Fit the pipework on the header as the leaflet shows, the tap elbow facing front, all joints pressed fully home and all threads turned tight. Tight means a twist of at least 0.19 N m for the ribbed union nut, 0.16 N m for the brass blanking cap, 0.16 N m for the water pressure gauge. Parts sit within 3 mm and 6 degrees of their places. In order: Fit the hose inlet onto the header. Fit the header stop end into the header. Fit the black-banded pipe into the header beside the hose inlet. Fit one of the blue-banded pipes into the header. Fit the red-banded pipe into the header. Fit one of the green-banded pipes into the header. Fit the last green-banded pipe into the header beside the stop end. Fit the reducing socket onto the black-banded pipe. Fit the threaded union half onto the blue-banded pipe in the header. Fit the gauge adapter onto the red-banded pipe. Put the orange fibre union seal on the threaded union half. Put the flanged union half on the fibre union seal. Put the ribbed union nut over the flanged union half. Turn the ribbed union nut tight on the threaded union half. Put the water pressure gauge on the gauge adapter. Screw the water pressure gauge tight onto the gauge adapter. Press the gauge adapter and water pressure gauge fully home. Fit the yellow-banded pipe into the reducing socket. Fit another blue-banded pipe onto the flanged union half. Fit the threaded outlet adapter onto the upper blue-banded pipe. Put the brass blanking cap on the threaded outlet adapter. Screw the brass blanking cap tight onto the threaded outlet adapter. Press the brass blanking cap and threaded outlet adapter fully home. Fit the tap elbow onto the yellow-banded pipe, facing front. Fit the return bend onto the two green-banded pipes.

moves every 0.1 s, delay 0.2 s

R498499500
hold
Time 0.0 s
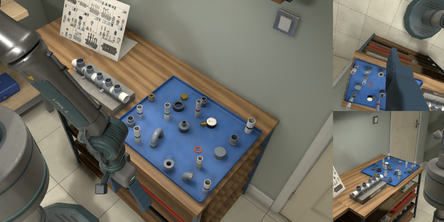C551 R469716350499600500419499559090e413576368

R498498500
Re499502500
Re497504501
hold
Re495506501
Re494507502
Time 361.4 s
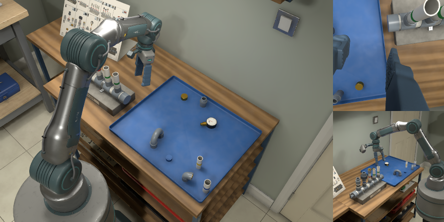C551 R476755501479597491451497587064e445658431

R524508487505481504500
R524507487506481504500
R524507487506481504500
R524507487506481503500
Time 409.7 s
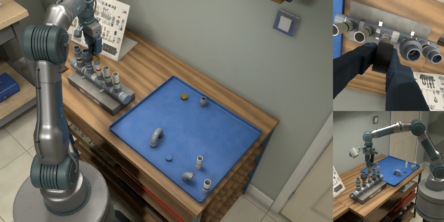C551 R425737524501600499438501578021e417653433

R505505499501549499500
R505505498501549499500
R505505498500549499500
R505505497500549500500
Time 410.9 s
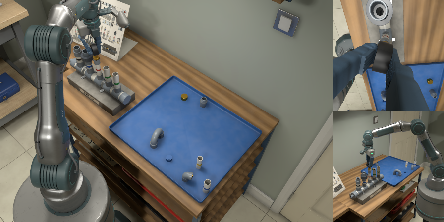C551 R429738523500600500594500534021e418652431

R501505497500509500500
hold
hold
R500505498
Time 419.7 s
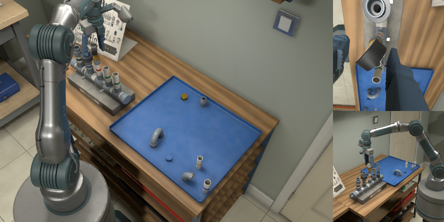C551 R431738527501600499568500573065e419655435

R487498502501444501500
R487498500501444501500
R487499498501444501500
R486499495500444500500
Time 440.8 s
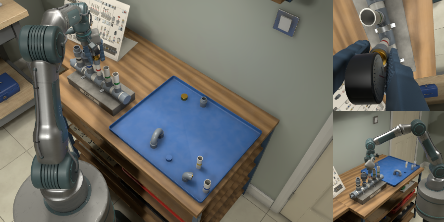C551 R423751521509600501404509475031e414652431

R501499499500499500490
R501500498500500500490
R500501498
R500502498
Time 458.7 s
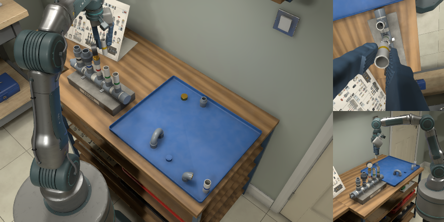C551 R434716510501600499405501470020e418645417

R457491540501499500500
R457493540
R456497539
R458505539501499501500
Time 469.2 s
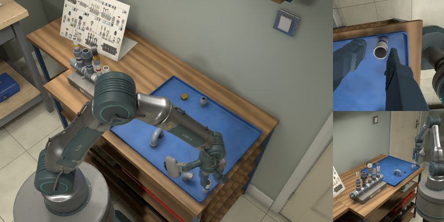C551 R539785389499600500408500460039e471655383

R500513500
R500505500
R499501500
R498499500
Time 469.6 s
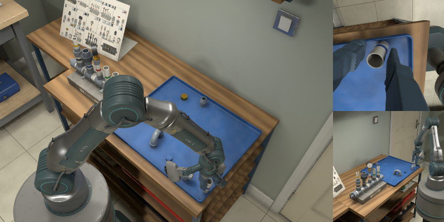C551 R540792389499600500408499460039e474658384

R498499500499500500461
hold
hold
hold
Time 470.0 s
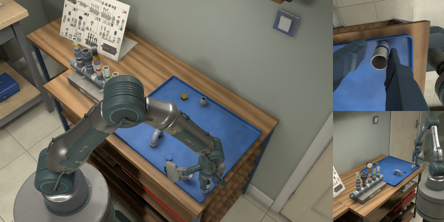C551 R540792389499600499408499460025e474658384

hold
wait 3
R499489500
R499478500
R497462502
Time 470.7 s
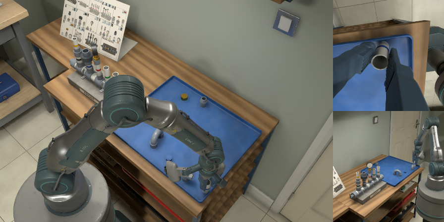C551 R540791389499600499408499460024e474658384

R493452506
R488446513
R482447519
R475454527
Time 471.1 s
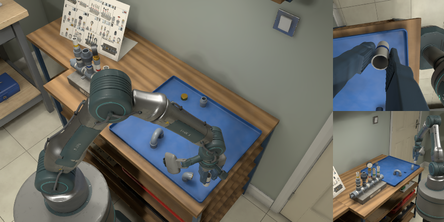C551 R537774391500600499408499461024e463650384

R469462533501499501500
R464471539
R462477541501499500500
R460482543500499500500
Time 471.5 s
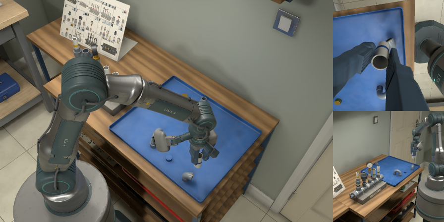C551 R526758404500600499408499460024e448644386

R460483543
R461483543501499501500
R460483543
R460483543501498501500
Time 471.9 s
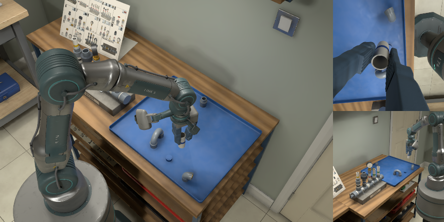C551 R511751420500600498409500459024e435640388

R460483543
R460483543
R461483544501499501500
R461483544
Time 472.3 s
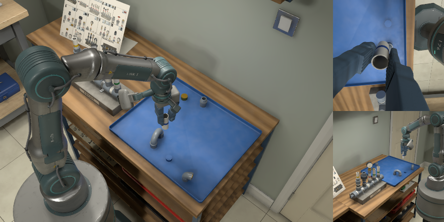C551 R496745437501600498409500458024e426638388

R461483543501499501500
R460483543501499501500
R460483543
R461484544501499501500
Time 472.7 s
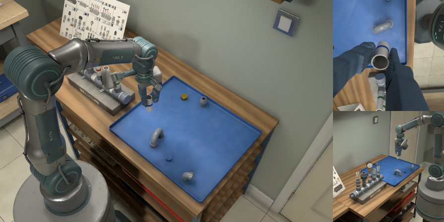C551 R480738454501600498410500456024e422638389

R461484544
R461483543501498501500
R461483543
R461483543
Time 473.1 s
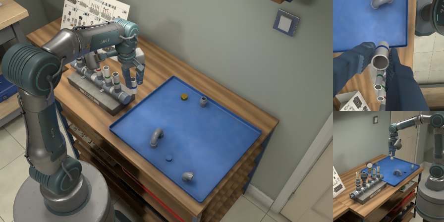C551 R465732471501600498411500455024e421638393

R461484543501499501500
R461483544
R461483543501499501500
R461483543
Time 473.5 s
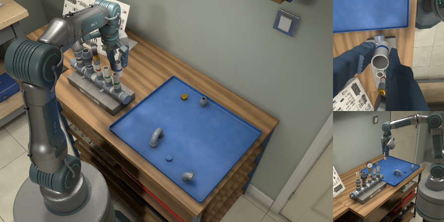C551 R449725488501600499411500454024e420640401

R461484543501499501500
R461484543
R461484543501498501500
R461484543
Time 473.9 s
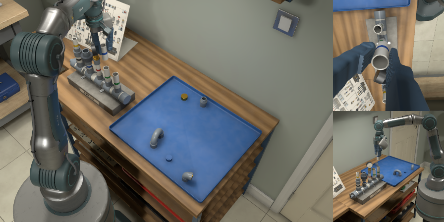C551 R434718506501600499412500453024e418643413

R462487542
R463498541
R465511539500499500500
R473530530
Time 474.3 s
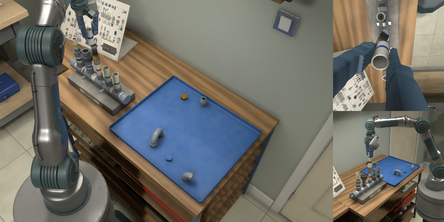C551 R418714523501600499412500452024e414650429

R482542518
R493540507
R498528501
R500514499
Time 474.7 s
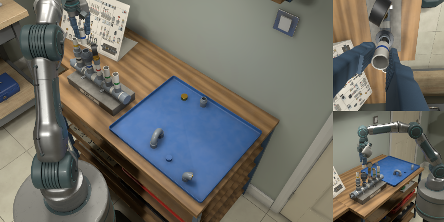C551 R410728532501600498413500451024e411656438

hold
hold
hold
hold
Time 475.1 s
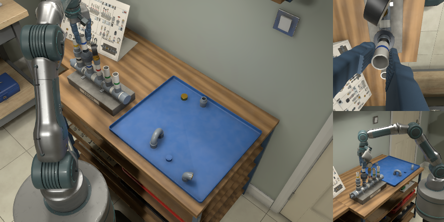C551 R410732532501600499413500451024e411657438

R501499498
R502499497
hold
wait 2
R500503498
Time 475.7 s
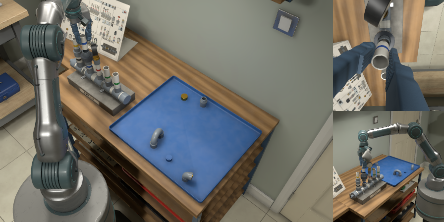C551 R411732532501600499413500451024e411656438

R499507497
R499510497
R500510498
R500511499
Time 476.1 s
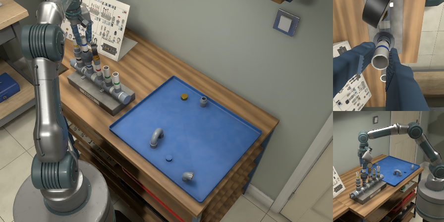C551 R410734532501600499413500451024e411656438

R500513498
R500514498
R500513498
R501512498
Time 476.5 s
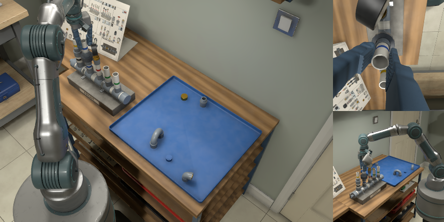C551 R410741531501600499413500451024e411657439

R500510498
R500509498
hold
hold
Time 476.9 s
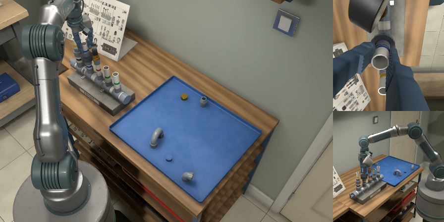C551 R410743531501600500413501451024e411657439

hold
R500504498
R500500498499500501513
hold
R499500498
hold
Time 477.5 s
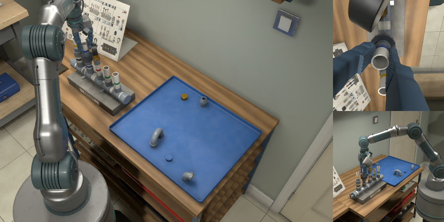C551 R410743532501600499413500451025e411657439

R499497497
hold
R500498498
hold
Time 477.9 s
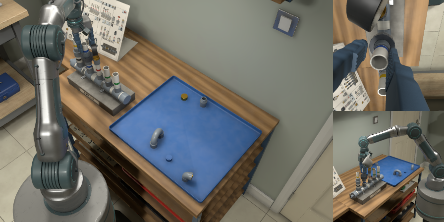C551 R410743531500600499413500451038e411657439

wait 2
R500490498
R499479498
R499462498
R500450498
R503443498
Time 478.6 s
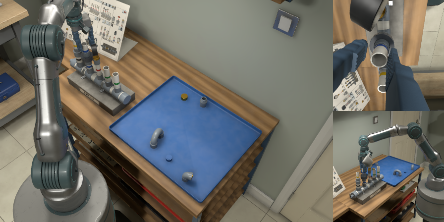C551 R410740531500600499413500451038e411657438

R509448497500502500500
R526470494500506500500
R542495490500510500500
R552515488500513500500
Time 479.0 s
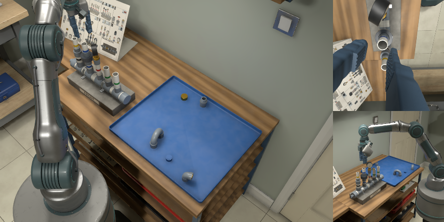C551 R412718531500600499412500453038e413655436

R552522487500513500503
R551525487500513499500
R550525488500512499500
R550525488500512499500
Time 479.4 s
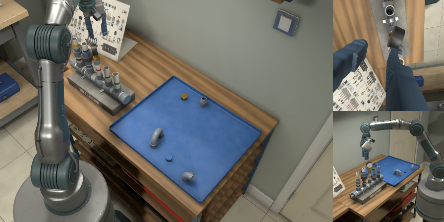C551 R432724527500600499405499468038e420653433

R551525488500512500500
R551525487500513499500
R551525488500513499500
R550526488500512499500
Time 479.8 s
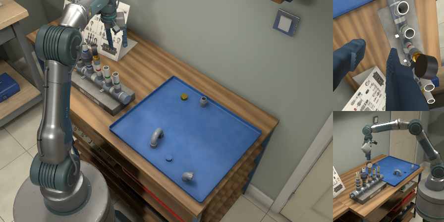C551 R452735523499600499401499485041e428654433

R550525488500512499504
R550525488500512499500
R550525488501512499500
R551525488501512500500
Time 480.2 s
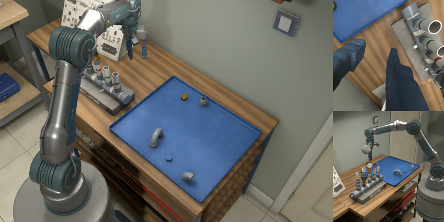C551 R472745518500600498400500503045e437658435

R551525488501513499500
R550525488500513499500
R550525488500512499500
R550525488500512499503
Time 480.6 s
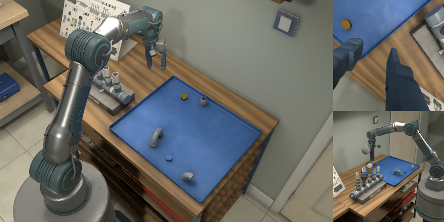C551 R492756514500600499402500520045e448663437

R550526488500512499500
R550526489500512499500
R550525489501512499500
R550525489501512499500
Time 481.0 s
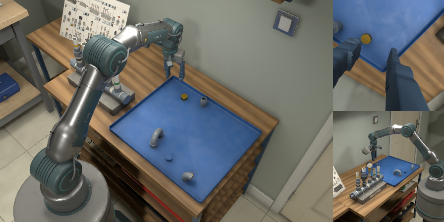C551 R512767510499600499407500536048e460672439

R550525488501513499500
R549525489500512499500
R546524489500511499503
R532522492500508499500
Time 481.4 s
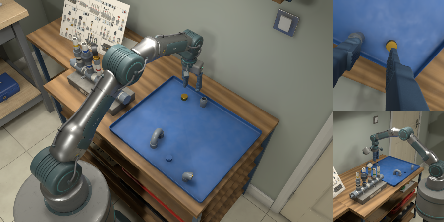C551 R533777506499600499415500552048e472685441

R517518496
R504510499
R500503500500501499500
hold
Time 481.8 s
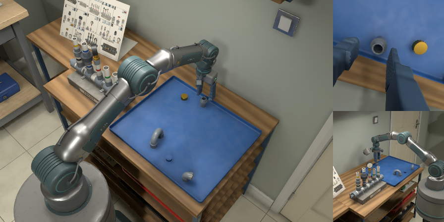C551 R545786504499600499420500560051e479694442

hold
hold
hold
hold
hold
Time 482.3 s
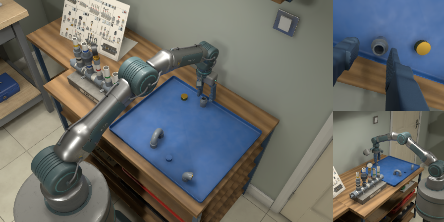C551 R545787504500600499420501560051e478694442

R498498500
R497498500
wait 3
R499504499
R500510499
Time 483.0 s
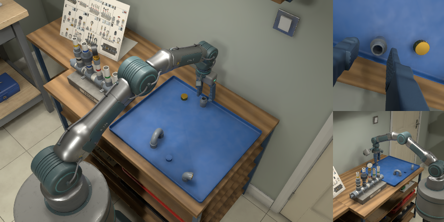C551 R544787504500600499420501560051e478693442

R500519499
R500522498
R500521498
R500513498
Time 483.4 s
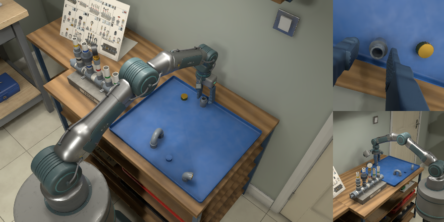C551 R544793504500600499420501560051e479696443

R500507499
hold
hold
R499498499501500500460
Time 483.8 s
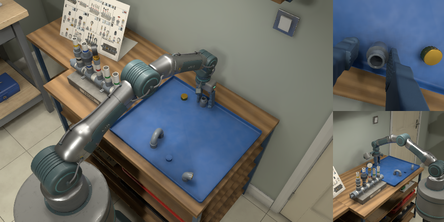C551 R545798503500600499420501560051e480698443

R499498499501500500460
R499498499500500500460
R499499500500500500465
hold
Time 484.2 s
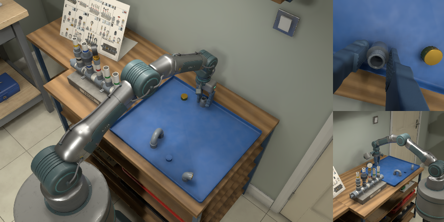C551 R545797503500600500420500560035e480698443

R499498499
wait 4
R499490499
R498480500
R497464500500499500500
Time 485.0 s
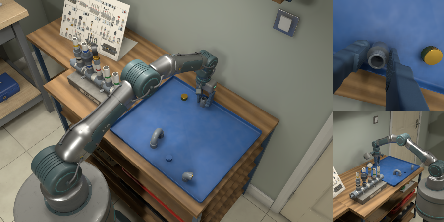C551 R545797503500600500420500560034e480697443

R494453500500498500500
R489445501500497500500
R482445503499495500500
R474448505499492500500
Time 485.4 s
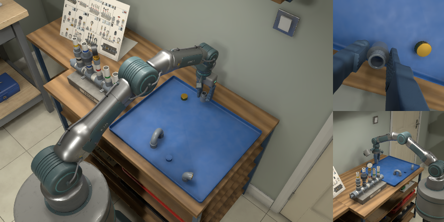C551 R544783504500600500419500559034e477689440

R468452506499490500500
R460459507500488500500
R454465508500486501500
R450471509500484501500
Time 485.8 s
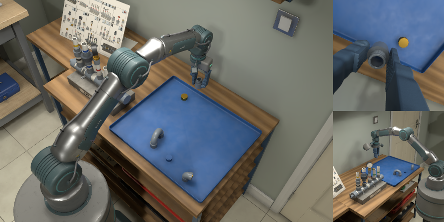C551 R533763506501600499413501549034e467677438

R448475510500483501500
R447478510500483500500
R446479510500483500500
R446479510499483501500
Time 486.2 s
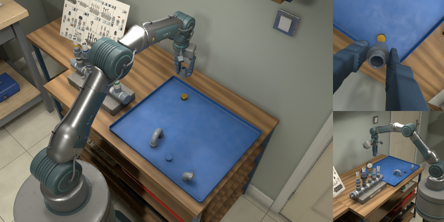C551 R514752510500600500404501529034e455666436

R446479510499483501500
R447480510500484501500
R446479510500484501500
R446479510500483501500
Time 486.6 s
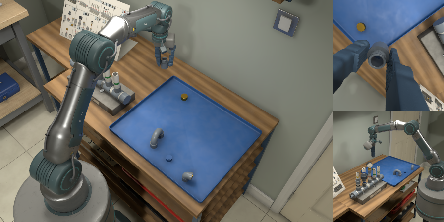C551 R492744514501600499400501505034e443659433

R447479510500483501500
R447480509500483501500
R447479509500483501500
R447479510500483500500
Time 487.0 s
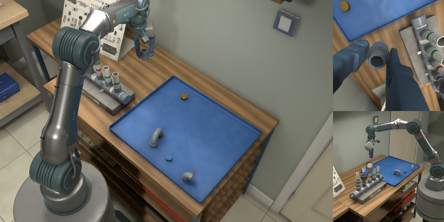C551 R471737518501600499402501482034e433655432

R447479510500484500500
R447480510500483501500
R447479509500483501500
R448479509500483501500
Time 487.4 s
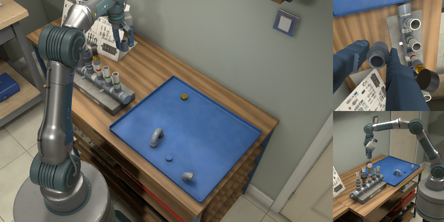C551 R450729522501600499408501460034e425653431

R447479509500484501500
R447481509500483501500
R448484509500483501500
R453500508500485501500
